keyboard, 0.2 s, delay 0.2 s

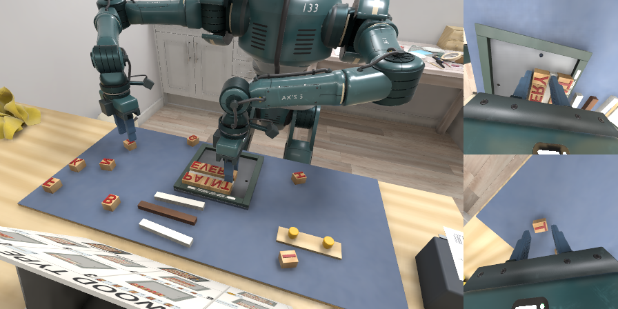R -282 406 603, -1 100 1, 76 1 -65, 42. L 20 426 471, 0 100 0, -29 0 -96, 37. Base. Camera 1248, 3 61 79, 100 -5 0

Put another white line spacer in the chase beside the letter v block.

L> a5 r10 s5 j1
